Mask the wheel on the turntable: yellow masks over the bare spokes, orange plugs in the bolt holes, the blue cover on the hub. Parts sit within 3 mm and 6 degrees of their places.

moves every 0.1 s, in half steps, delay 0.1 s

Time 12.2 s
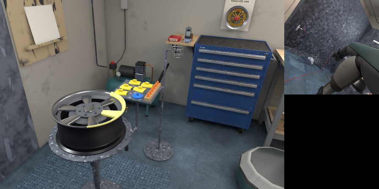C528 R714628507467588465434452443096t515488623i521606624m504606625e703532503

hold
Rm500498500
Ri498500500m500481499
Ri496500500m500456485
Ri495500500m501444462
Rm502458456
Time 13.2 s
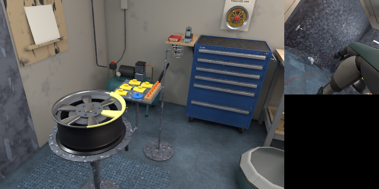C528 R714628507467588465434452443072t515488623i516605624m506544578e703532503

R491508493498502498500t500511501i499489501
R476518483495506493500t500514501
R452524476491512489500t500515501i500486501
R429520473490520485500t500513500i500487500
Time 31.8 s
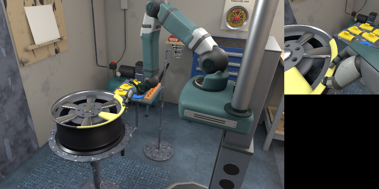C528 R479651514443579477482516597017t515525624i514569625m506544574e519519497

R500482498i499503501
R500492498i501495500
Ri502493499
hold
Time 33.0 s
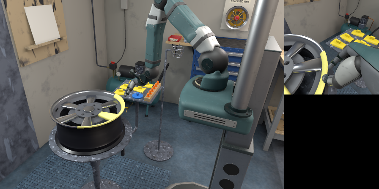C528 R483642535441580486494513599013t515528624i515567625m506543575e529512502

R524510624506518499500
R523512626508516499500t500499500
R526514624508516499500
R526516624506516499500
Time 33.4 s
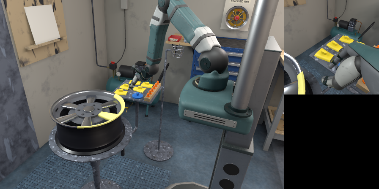C528 R486645558440580496505509599014t515526624i515567626m506543575e534518513

R526516624506514499500
R524516624506512499500
R524518624506512499500
R526518624506512499500
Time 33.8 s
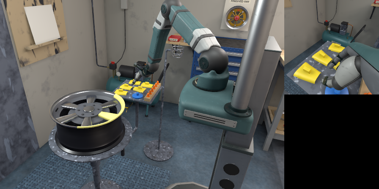C528 R490648584441581505515505599014t515526624i515567626m506543575e539527522

R526518624506510499500
R524516620506510499500
R523516613504508498500
R520514601502508498500
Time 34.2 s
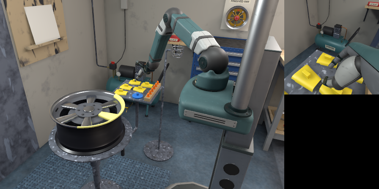C528 R495652609443581512522502597014t515526624i515567626m506543575e543540530

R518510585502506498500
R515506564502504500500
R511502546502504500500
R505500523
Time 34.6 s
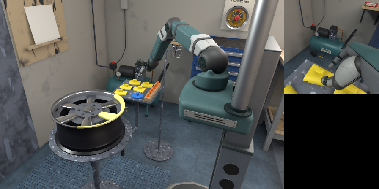C528 R498654626444582515527501596014t515526624i515567626m506543575e545549534

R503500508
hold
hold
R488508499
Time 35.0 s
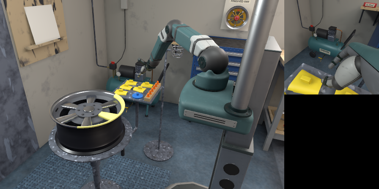C528 R498654628444581515527500596014t515526624i515567626m506543575e546550534

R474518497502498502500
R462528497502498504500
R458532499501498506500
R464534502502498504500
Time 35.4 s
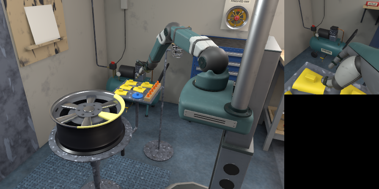C528 R492658627442580515526500597014t515526624i515567626m506543575e543557534

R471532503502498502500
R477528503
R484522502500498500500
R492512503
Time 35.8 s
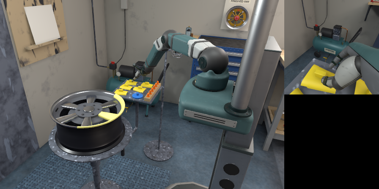C528 R486665628441579514524500597014t515526624i515567626m506543575e541565534

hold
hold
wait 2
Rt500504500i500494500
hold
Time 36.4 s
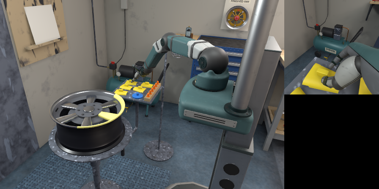C528 R486665628441579514524500597013t515527624i515567626m506543575e540566534

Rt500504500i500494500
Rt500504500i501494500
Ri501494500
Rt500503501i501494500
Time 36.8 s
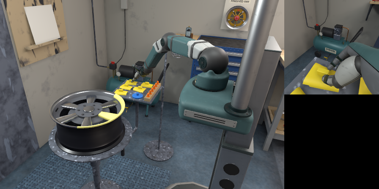C528 R486665628441579514524500597005t515531624i516560626m506543575e540566534

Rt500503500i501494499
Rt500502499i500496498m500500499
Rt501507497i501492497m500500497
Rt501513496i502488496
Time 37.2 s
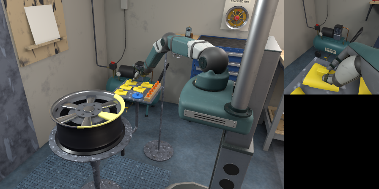C528 R486665628441579514524500597003t515531624i516556625m506543574e540566534

R500496498t501513496i502488496m500500497
R498478498t501513496m500500497
R493458491i502487495m500500497
R483440474500496500500m500500497
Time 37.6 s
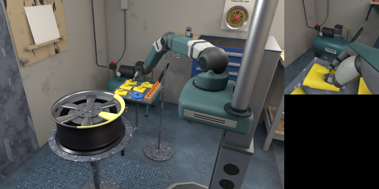C528 R485663628440579514524500597002t515533624i516556626m506544570e540561533

R470434450500492500500m500500497
R454438426500488500500
R443448407500484500500m500500497
R434460393500482500500
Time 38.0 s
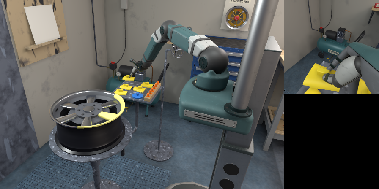C528 R478650616440579511517500598002t515533624i516555625m506544567e536544528

R431470387500480500500m500500497
R429478385498480498500
R429484385498480500500
R427488385500478500500m500501498
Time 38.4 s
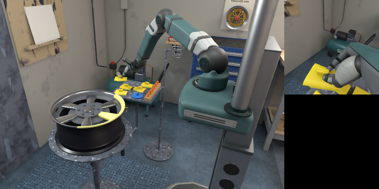C528 R463643589439579502502500600002t515533624i516555625m507544564e529533519

R427492385500478500500
R427496385500478500500
R427498385500478500500
R427500385500476500500
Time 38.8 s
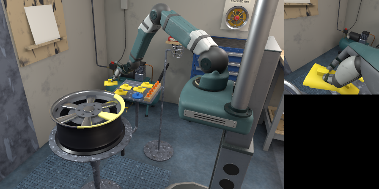C528 R450642568440579493488499599002t515533624i516555625m507545563e521528509

R427502385500476500500
R429504383498476500500
R429508383498476500500
R429510383500476500500
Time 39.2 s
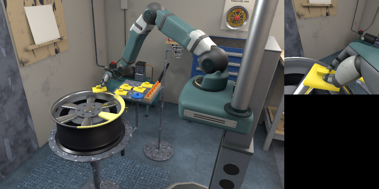C528 R434643541442580482469499595002t515533624i516555625m507545563e514528499

R429512385500476500500
R431512385500478500500
R431514385500478500500
R433518387500478500500
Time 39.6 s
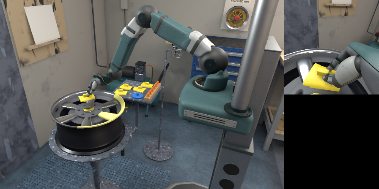C528 R420646517446580473454499589002t515533624i516555625m507545563e506531488

R434520391500478500500
R443520403500482500500
R451518420500486500500
R463514439500490502500
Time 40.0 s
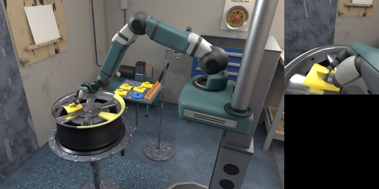C528 R408650497451580466442499581002t515533624i516555625m507545563e500537479

R475512457500492502500
R487506476
hold
R500500498
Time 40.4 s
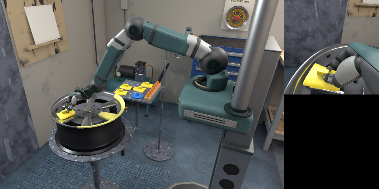C528 R404652491452580464439499579002t515533624i516555625m507545563e498540476

hold
R502500500
R507506509498502500500
R512512516498504502500
R510520513498504502500
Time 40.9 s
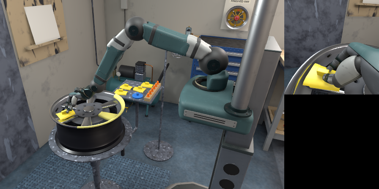C528 R405653492451580464440499580002t515533624i516555625m507545563e498541477

R503524506
R500524502
R500522500
R500512500
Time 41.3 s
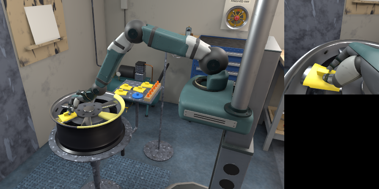C528 R406658493450579464441499581002t515533624i516555625m507545563e497545478

hold
hold
Rt502510498i502491497
Rt501503499i501497499
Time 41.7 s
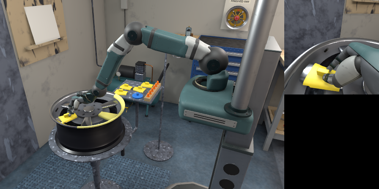C528 R406659493450579464441499581002t515533624i516555626m507545563e497545478

Rt500499500i500501500
Rt500497500i499503500
Rt500495500i499505500
Rt500489500i499514499m500499505
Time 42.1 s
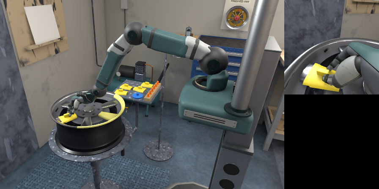C528 R406658493450579464441499581007t515530624i516558626m507545563e497545478

Rt500493500i499511500m500499504
Rt500498500m500499508
Rm500500505
hold
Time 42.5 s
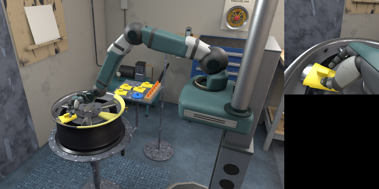C528 R406658493450579464441499581017t515524624i515569626m507543570e497545478

R502498502m500500502
R508480503m500500502
R516460504500502500500m500500502
R540448501498502498500m500500502
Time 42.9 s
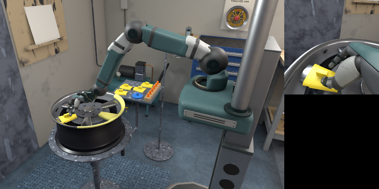C528 R408653494450579465442499581017t515525624i515570626m507544572e499541478

R567446494497504496500m500500502
R594450485495506495500
R613458479493506495500
R622470474491508493500
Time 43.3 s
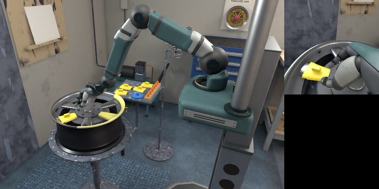C528 R429643491451579464445504584017t515525624i515570626m507543574e506524477

R626480471491508493500
R627490467491506493500
R629498467491506493500
R623508468493506493500
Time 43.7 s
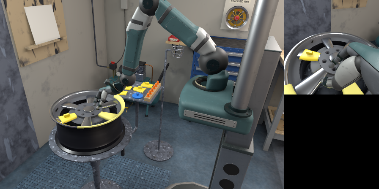C528 R453641485452579462450511586017t515525624i515570626m507543574e514513476

R612520471493506493500
R587536476493506495500
R558546483495504495500
R529546489
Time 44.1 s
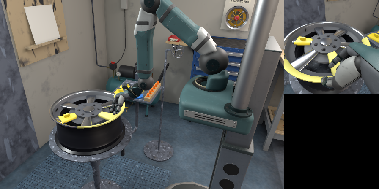C528 R471647480453579460454517587017t515525624i515570626m507543574e512515477

R511538495
R502524498
R502512500
R504510502498502498500
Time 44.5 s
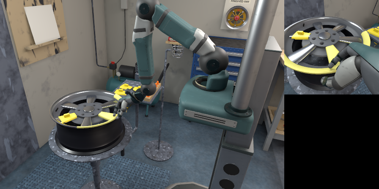C528 R473652480452579460454516587015t515525624i516567625m507543574e509520478

R507510507498504498500
R514508516498506498500i498504500
R519508524498508496500i497505501
R522508535498512496500i497506501
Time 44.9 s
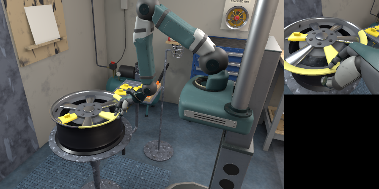C528 R475652483451578462457516589015t515525624i517565624m507543574e510520481

R523508545498514498500i497507501
R522508553498516498500i497508501
R519508559498516498500i497509501
R515508562498516498500i496510502
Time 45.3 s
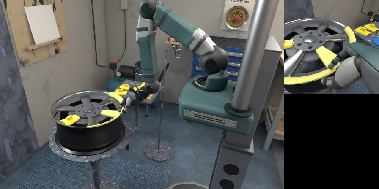C528 R479652494447578468467516593014t515525624i516565624m507543574e512520488

R511508562498516498500i496511502
R505508561498514498500i497512502
R501510557498512498500i497513502
R496510548498510498500i497514502
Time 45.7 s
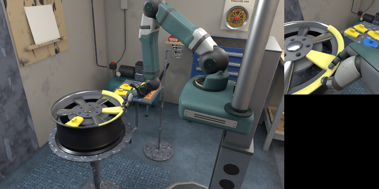C528 R480652506444579473477516596015t515525624i515565624m507543574e516520494

R495510540498508498500i497514502
R495510528498506498500i497514502
R496512516
R495510505498502498500i497512501
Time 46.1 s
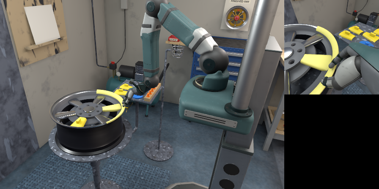C528 R479651513443579476481516597017t515525624i515570626m507544574e518519497

R496506500
R496494498
R496484498
R496486498i499504500
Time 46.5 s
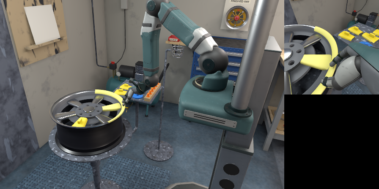C528 R479650513444579476482517597022t515525624i513579627m507544574e520517496

R498492498i502492499
Ri502490499
Ri502491499
R500498500t500493500i501502499
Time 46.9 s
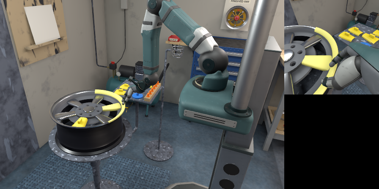C528 R479649513444579475482517597018t515525624i515571626m507543574e520516496

R499484506504496498500i500505500
R497470512509492495500
R493468523513486491500
R490476533520480486500
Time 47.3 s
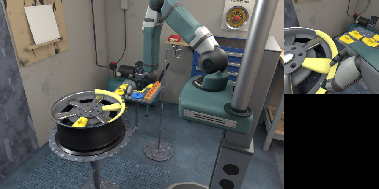C528 R478643517449583478475511596027t515518624i515576626m507544574e524512495

R487486541524474483500
R487492545526472481500
R486498547528470481500
R486502549528470481500
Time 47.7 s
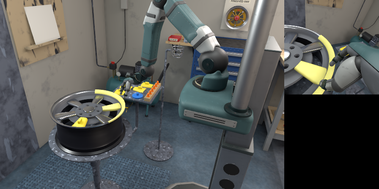C528 R476642525463592485458499591027t515518624i515576626m507544574e526510496

R486504551529470479500
R486506551529470479500
R486508549529470479500
R486510549527470479500
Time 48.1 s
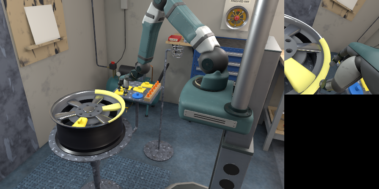C528 R474644536480598498438489578027t515518624i515576626m507544574e526513499

R486510551527470479500
R488510551527470479500
R488512553527470479500
R486514553527470479500
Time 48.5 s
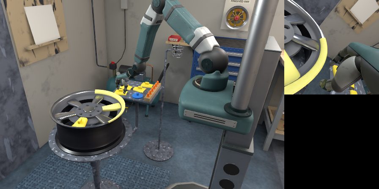C528 R471646547494599514421487559027t515518624i515576626m507544574e525517503

R485516555527470479500
R485516557527470479500
R485516561527470477500
R484518565527470479500
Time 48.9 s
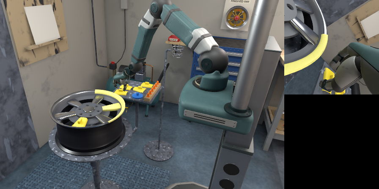C528 R468649560505594533408492538027t515518624i515576626m507544574e524523507

R484518565524474481500
R486516563520480484500
R487510555514488488500
R491506545507494493500
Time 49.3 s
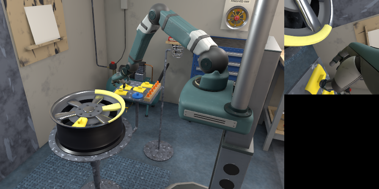C528 R465653574510588547403499523027t515518624i515576626m507544574e523531512

R495502526
R499500508502500500500
hold
R500500500
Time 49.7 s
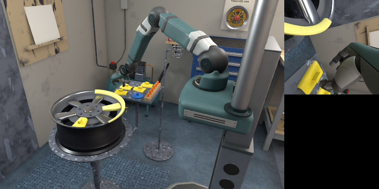C528 R465653577511587549402500522027t515518624i515576626m507544574e523533513

R500504502
R503516510
R504530519500502500500
R505542523500504500500
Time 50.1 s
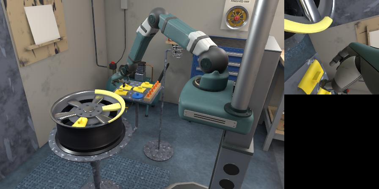C528 R465656579511587549403500523027t515518624i515576626m507544574e522536514

R507544525500504500500
R507538523500504500500
R506530517
R503518508
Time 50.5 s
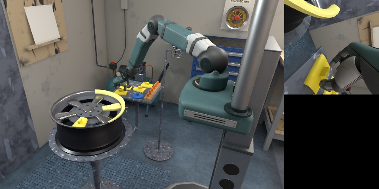C528 R467665584513587548403500525027t515518624i515576626m507544574e522544518

hold
R500500500
R500500500
Rt500505500i500494500
hold
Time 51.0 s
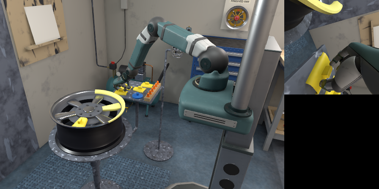C528 R467665584513587548403500525026t515519624i515575626m507544574e522545518

Rt500505500i500494500
Rt500504500i500494500
Rt500504500i500494500
Ri500494500
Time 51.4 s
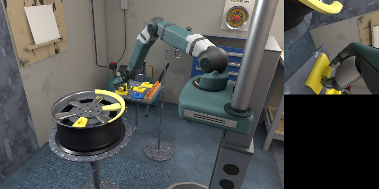C528 R467665584513587548403500525016t515524624i515567626m507543574e522545518

Rt500499500i500498499
Rt500505499i501494498m500500499
Rt501510498i502490497m500500497
Rt501514497i502488497
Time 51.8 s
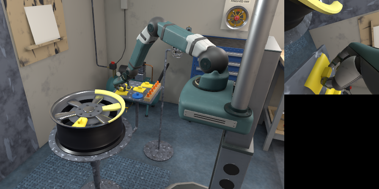C528 R467665584513587548403500525015t515525624i516565625m507544572e522545518

R500496500m500500497
R498480498t501513497i501488497m500500497
R497458496m500500497
R490434485500498500500m500500497
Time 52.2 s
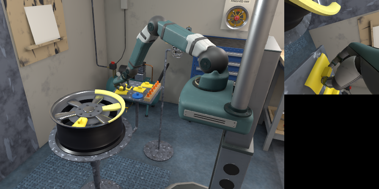C528 R466661584512587548403500525014t516526624i515565625m507544569e522541517

R479422471500494500500m500500497
R460424447500488500500
R443434425500484500500m500500497
R430452409500480500500
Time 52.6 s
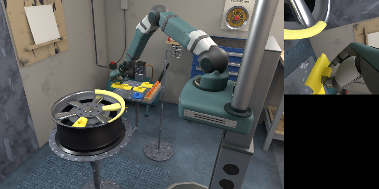C528 R458646573508587549402500517014t516526624i515565625m507544566e522528509

R425468400500478500500
R424484398498478500500m500501498
R422492396498478500500
R422500394500478500500
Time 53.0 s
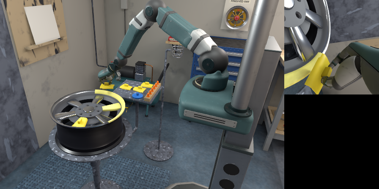C528 R442641553501587550400500502014t516526624i515565625m507545563e516524499

R422506394500478500500
R420512394500478500500
R420516396500478500500
R422518396500478500500
